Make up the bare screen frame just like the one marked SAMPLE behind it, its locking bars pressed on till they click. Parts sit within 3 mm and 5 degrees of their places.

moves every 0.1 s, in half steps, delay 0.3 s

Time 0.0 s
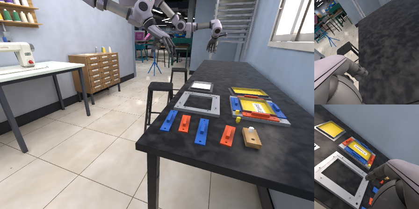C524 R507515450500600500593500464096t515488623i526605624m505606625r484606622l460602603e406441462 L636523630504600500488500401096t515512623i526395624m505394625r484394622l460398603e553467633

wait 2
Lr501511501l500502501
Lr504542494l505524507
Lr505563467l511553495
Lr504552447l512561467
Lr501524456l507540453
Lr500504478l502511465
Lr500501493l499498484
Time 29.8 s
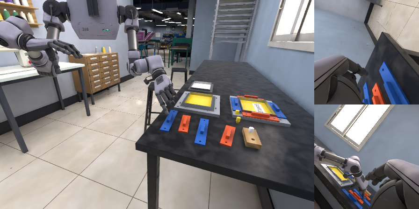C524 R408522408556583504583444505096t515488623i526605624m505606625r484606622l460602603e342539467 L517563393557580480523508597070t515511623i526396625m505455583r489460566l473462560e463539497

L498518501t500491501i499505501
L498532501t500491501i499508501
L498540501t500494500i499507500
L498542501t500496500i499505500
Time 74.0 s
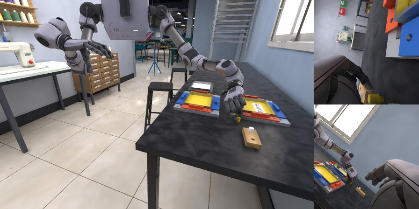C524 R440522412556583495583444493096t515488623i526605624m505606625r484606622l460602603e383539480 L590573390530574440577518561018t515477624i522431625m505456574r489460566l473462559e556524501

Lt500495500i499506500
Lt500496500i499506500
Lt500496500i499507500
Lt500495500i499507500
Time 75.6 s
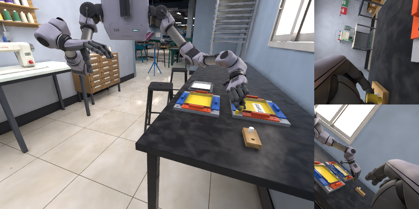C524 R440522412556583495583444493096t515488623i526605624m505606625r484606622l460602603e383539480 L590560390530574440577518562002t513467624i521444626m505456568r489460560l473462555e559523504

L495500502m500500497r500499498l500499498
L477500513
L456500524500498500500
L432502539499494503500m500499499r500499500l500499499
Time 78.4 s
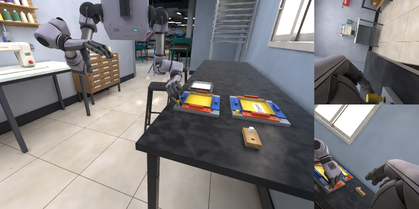C524 R439522412556583495583444493096t515488623i526605624m505606625r484606622l460602603e383539480 L528568423538574444566521573003t515468624i521443626m505455563r488457556l472459551e505548543

L498510501
L498512501
L500516500
L501516502502500499500
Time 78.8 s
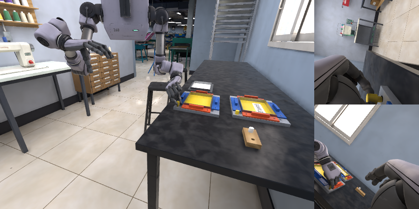C524 R440522412556583495583444493096t515488623i526605624m505606625r484606622l460602603e383539480 L528570423539573444566521573003t514467624i521443626m505455563r488457556l472459551e506548543

hold
L499506503t501492497i499510496
hold
hold
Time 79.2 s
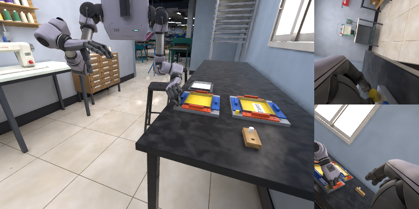C524 R440522412556583495583444493096t515488623i526605624m505606625r484606622l460602603e383539480 L528571423539573444566520573000t515460623i521449624m505455563r488457556l472459551e505548543

L501504506501506502500i499510496
L503504507501512502500
L505506506502516499500t502493498i499510496
L505504506502516499500i499510496
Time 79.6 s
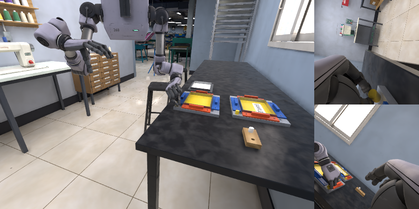C524 R440522412556583495583444493096t515488623i526605624m505606625r484606622l460602603e383539480 L528571423539573444566521572000t514459622i521450624m505455563r488457556l472459551e505548543

L504504505500516500500t502492498
L505504506500516500500t501503502i501496501m500501512r500503510l501503509
Lt501500502
hold
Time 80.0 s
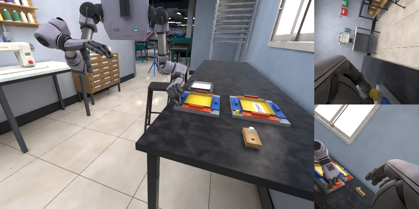C524 R439522412556583495583444493096t515488623i526605624m505606625r484606622l460602603e383539480 L529571423533573440573520565000t514459622i521451624m505455563r488457556l472459551e513547544

L499504503501502502500t500497500i500499500
Li500504499
Lt501493497i499509497m500500497r500499498l500500498
Lt502488495i499514494r500500497
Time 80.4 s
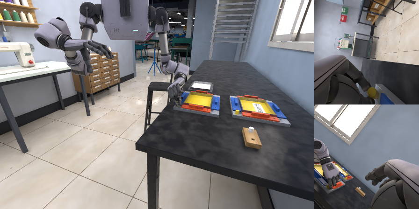C524 R440522412556583495583444493096t515488623i526605624m505606625r484606622l460602603e383539480 L529572424529573438577520560000t515460625i521446625m505456574r489460566l473463559e519546545

L499500503i499514494m500500497l500500497
L500498504t502490496m500500497r500500497
L501496506m500500497r500500497l500500498
L498496505m500500497l500500498
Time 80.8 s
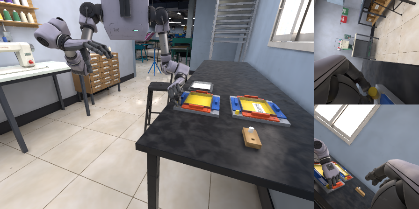C524 R439522412556583495583444493096t515488623i526605624m505606625r484606622l460602603e383539480 L529572424528573438577521560000t514456623i521447625m505456572r489460564l473463558e520546545

L498496505m500500497r500500497l500500498
L498496505t502495498i499508497m500500497l500500498
Lt502498499i500505498m500500497r500499498l500499498
L501498502t502496499i500506498m500500499r500498499l500499499
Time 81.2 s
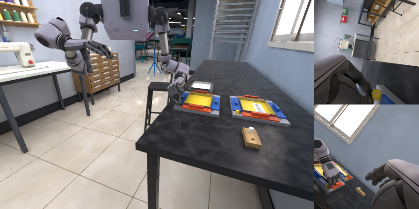C524 R440522412556583495583444493096t515488623i526605624m505606625r484606622l460602603e383539480 L529571425528574438577521560000t514456623i521448625m505456568r489460561l473462555e520546546

Lt502494498i499507497l500499499
L500500500t502493498i499508497l500499500
Lt502499500i500503499m500499498r500499499l500499499
Lt501499500i500502499m500499500r500501500l500499500
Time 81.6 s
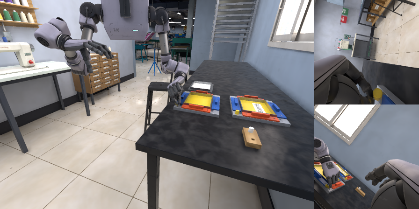C524 R440522412556583495583444493096t515488623i526605624m505606625r484606622l460602603e383539480 L529570425528574438577521560000t514457623i521448625m505456565r488458558l473462553e520546547

Lt501499499m500500501r500501501l500500501
Lt501499499i500502499m500501503r500501502
hold
Lr500500501
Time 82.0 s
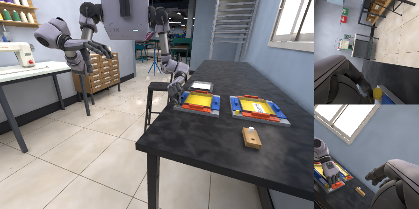C524 R440522412556583495583444493096t515488623i526605624m505606625r484606622l460602603e383539480 L529570425528574438577521560000t514458624i521448625m505455565r488458558l472461553e520546547

L500502500t500504501i500497501m500500504r500501504l500501503
Lt501500501i500501501m500500507r500501507l500502506
L500502500t501499501i500503500r500501506
L503502501t501497501i500504500
L504502500t501498499i500504498
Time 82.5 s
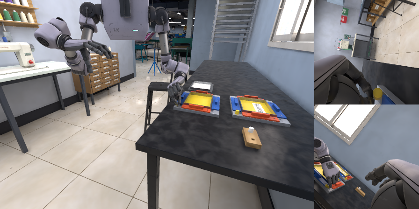C524 R440522412556583495583444493096t515488623i526605624m505606625r484606622l460602603e383539480 L529570425528574438577521560000t514459623i521448625m505456568r488459560l473461554e520546547

L507502501t501494498i499508497m500500498r500500498l500499498
L507502501t501496498i500507497m500500497r500500497l500500497
L507502501i499505499m500500497r500500497
L505502502t501496499m500500497r500500497l500500498
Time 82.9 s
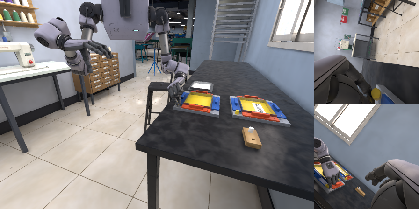C524 R440522412556583495583444493096t515488623i526605624m505606625r484606622l460602603e383539480 L529571425528574438577521560000t515459625i521448626m505456574r489460566l473463560e520546547

L503502503m500500497l500499498
L503502501r500499498
hold
Li500505498m500500499
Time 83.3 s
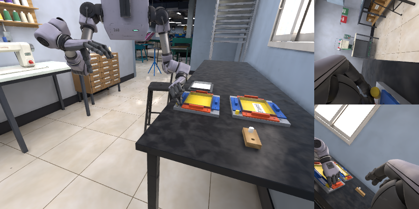C524 R440522412556583495583444493096t515488623i526605624m505606625r484606622l460602603e383539480 L531571425528574438577521560000t515459624i521449626m505456571r489460563l473463557e523545547

hold
hold
hold
hold
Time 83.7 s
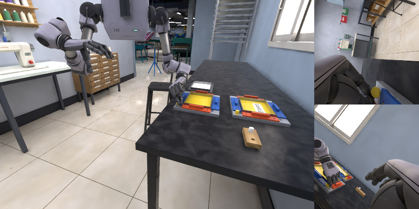C524 R440522412556583495583444493096t515488623i526605624m505606625r484606622l460602603e383539480 L531571425528574438577521560000t515459624i521450626m505456569r489459561l473462555e523545547

L501502502i500504499
L503502503
L504502505t501496498
L504502505t500497498
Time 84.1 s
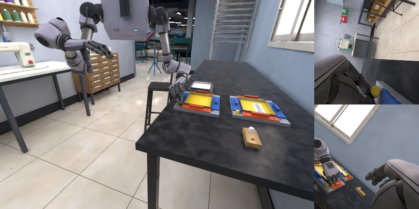C524 R440522412556583495583444493096t515488623i526605624m505606625r484606622l460602603e383539480 L531571425528574438577521560000t515459624i521450625m505456568r489459561l473462555e523545547

hold
L501500502
L501498502t501496499
L501496502
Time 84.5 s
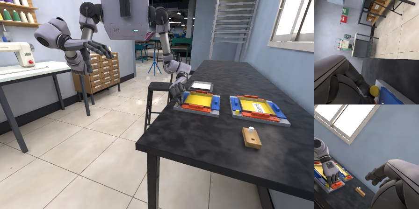C524 R440522412556583495583444493096t515488623i526605624m505606625r484606622l460602603e383539480 L532571426528574438577521560000t514460624i521450626m505456568r489459561l473462555e524545548

L500494500
L500492500
hold
hold
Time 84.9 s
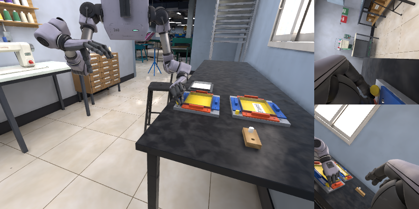C524 R440522412556583495583444493096t515488623i526605624m505606625r484606622l460602603e383539480 L532571426528574438577521560000t514460624i521450626m505456568r489459561l473462555e525545548

hold
Lt501496499
Li500503499
hold
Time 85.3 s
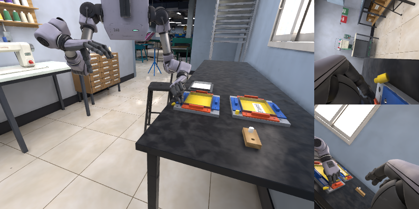C524 R440522412556583495583444493096t515488623i526605624m505606625r484606622l460602603e383539480 L532570426528574438577521560000t514460624i521450625m505456568r489459561l473462555e525545548

hold
hold
hold
hold
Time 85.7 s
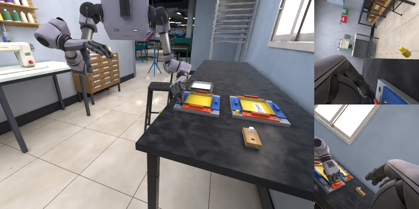C524 R440522412556583495583444493096t515488623i526605624m505606625r484606622l460602603e383539480 L532570426528574438577521560000t514460624i521450625m505456568r489459561l473462555e525544548

hold
hold
hold
Lt501497499
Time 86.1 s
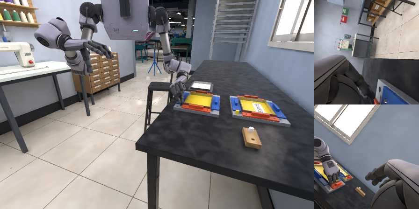C524 R440522412556583495583444493096t515488623i526605624m505606625r484606622l460602603e383539480 L532570426528574438577521560000t514460624i521450625m505456568r489459561l473462555e525545548

hold
hold
hold
Li500502499
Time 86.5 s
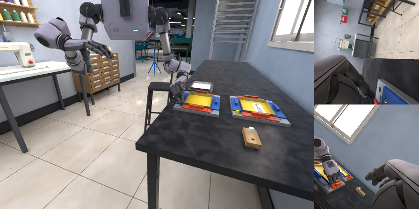C524 R440522412556583495583444493096t515488623i526605624m505606625r484606622l460602603e383539480 L532570426528574438577521560000t514460624i521450625m505456568r489459561l473462555e525545548

hold
Li500502499
Li500499500m500500501
Lt501496499i500499500r500500501l500500501
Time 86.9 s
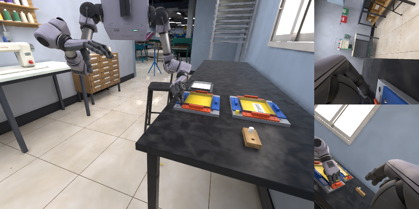C524 R440522412556583495583444493096t515488623i526605624m505606625r484606622l460602603e383539480 L532570426528574438577521560000t514460624i521451625m505456568r489459561l473462555e525545548

Lm500500502
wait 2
Lr500500501
hold
Lt500497498
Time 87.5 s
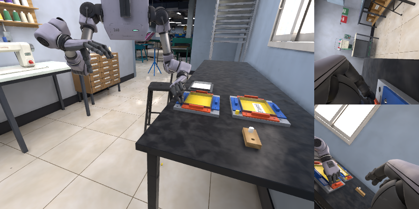C524 R440522412556583495583444493096t515488623i526605624m505606625r484606622l460602603e383539480 L532570426528574438577521560000t514461624i520452625m505456570r489459562l473462556e525545548

Li500498500
Li500499500
Lt501495499r500500499
R490510498500502504500 L498486501t501497499i500498500
R475526494499506512500 L499464503t501504500i501489502m500500502r500501501l500500501
R456546489498510521500 L497436508t501513500i502480502m500500504r500501503l500501503
R438562489500514529500 L496414520t501515500i502478501r500501504l500501503
R423568489498516534500 L495410527i501486499
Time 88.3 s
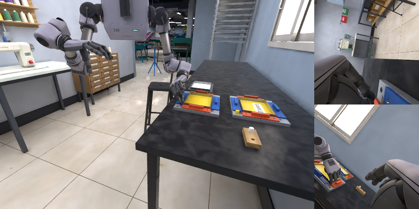C524 R439523412555584495583445492096t515488623i526605624m505606625r484606622l460602603e383539480 L532569426528574438577521560000t513461624i520452625m505456570r489459562l473462556e525544548

R415566492499516536500 L493420532t500505500
R412562496499514538500 L494438529t500501501
R411556498500512539500 L495458522t500499501
R408554500500512539500 L497474512i500501500
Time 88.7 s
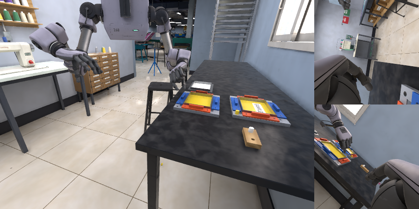C524 R423537409534593489592464483096t515488623i526605624m505606625r484606622l460602603e377539484 L531550430528573438577521560017t514476623i522432626m505456574r489460566l473463559e531543549

R408548505500512539500 Lt501499500
R411540507501510537500 Lt501499500
R423530509501508532500 Lt501499500i500501500
R440520508500506524500
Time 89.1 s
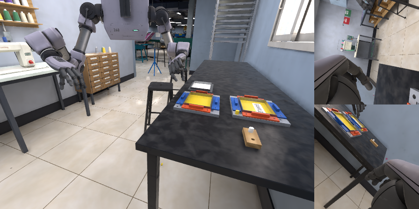C524 R403549408506599487596491475096t515488623i526605624m505606625r484606622l460602603e369539488 L530542435528574438577521560017t514476624i522432626m505456574r489460566l473463559e536540552

R457512506499504518500
R473508503500504511500
hold
R498500501501500502500
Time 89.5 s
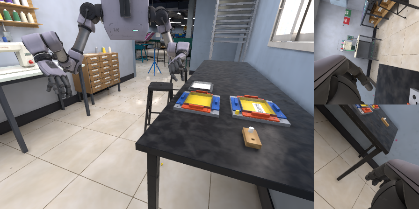C524 R387555410485598487595511469096t515488623i526605624m505606625r484606622l460602603e363538492 L530542435528574438577521560015t515475624i522433626m505456574r489460566l473463559e537540552

hold
hold
R483504506499502507500
R463506515499506513500
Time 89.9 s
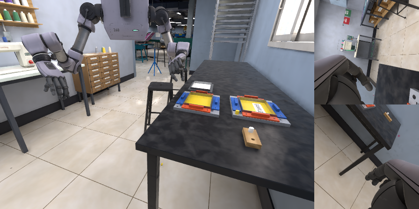C524 R384555410481597488594514468096t515488623i526605624m505606625r484606622l460602603e362538493 L530542435528574438577521560015t515475624i522433626m505456574r489460566l473463559e536540552

R443506524499510522500
R431504527498510529500
R428500530497510532500
R431494531497510532500
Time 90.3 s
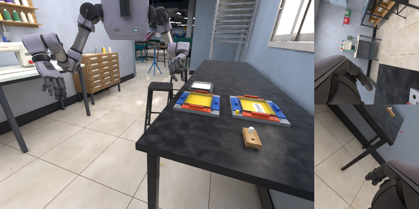C524 R379556412474596488592520466096t515488623i526605624m505606625r484606622l460602603e360538495 L530542435528574438577521560015t515475624i522433626m505456574r489460566l473463559e536540552

R431490531498510534500
R433486531498510534500
R435480532498510534500
R437476535497510532500
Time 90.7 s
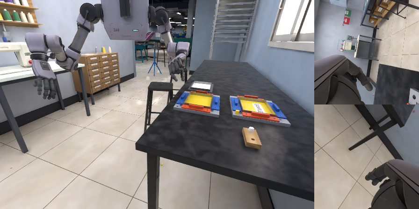C524 R365556417455588488583537459096t515488623i526605624m505606625r484606622l460602603e353536502 L530542435528574438577521560015t515475624i522433626m505456574r489460566l473463559e537540552

R441472534495508533500
R444468532495508533500
R454468530496506530500
R463470525496506526500
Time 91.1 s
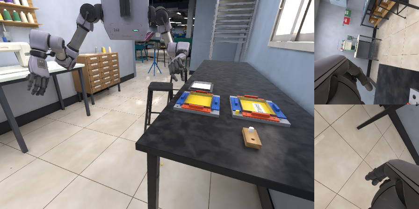C524 R350551424434575491569555452096t515488623i526605624m505606625r484606622l460602603e347534508 L530542434528574438577521560015t515475624i522433626m505456574r489460566l473463559e537540552

R473478519497504519500
R483486512499502512500
R492492506
hold
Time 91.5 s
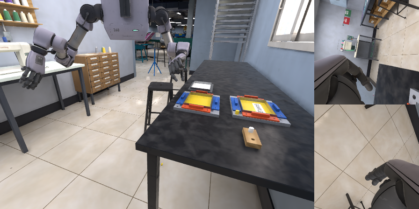C524 R338543431418557492552567446096t515488623i526605624m505606625r484606622l460602603e342531513 L530542435528574438577521560015t515475624i522433626m505456574r489460566l473463559e537540552

hold
hold
R501516493503496497500
R502532484508490490500
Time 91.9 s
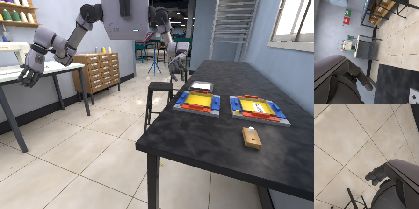C524 R336541432416554492549568446096t515488623i526605624m505606625r484606622l460602603e340529515 L530542435528574438577521560015t515475624i522433626m505456574r489460566l473463559e536540552

R502550475512484483500
R502562471517480479500
R501568473518480477500
R500570476517482475500
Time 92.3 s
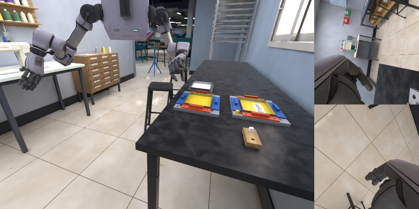C524 R337546430419558490555568451096t515488623i526605624m505606625r484606622l460602603e340529514 L530542435528574438577521560015t515475624i522433626m505456574r489460566l473463559e536540552

R499566483516484473500
R497564488518486472500
R492560493517486470500
R488556497517488470500
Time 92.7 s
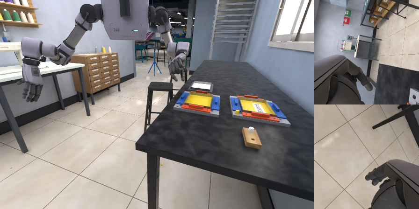C524 R337561424432572489571563469096t515488623i526605624m505606625r484606622l460602603e338527511 L530542435528574438577521560015t515475624i522433626m505456574r489460566l473463559e536540552

R485550505517490470500
R483546510516492468500
R478536514515494469500
R473528519516496468500
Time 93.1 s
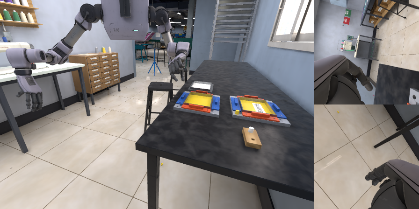C524 R336575423449586494586549484096t515488623i526605624m505606625r484606622l460602603e336525507 L530542435528574438577521560015t515475624i522433626m505456574r489460566l473463559e536540552

R472516521515496469500
R470510527515496469500
R466498531514496467500
R465488534513496466500
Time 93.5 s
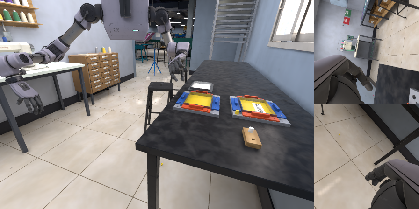C524 R332582427470595503595530492096t515488623i526605624m505606625r484606622l460602603e332520503 L530542435528574438577521560015t515475624i522433626m505456574r489460566l473463559e536540552

R469480529509496472500
R473478528506496475500
R480482520505496482500
R488486512503498488500
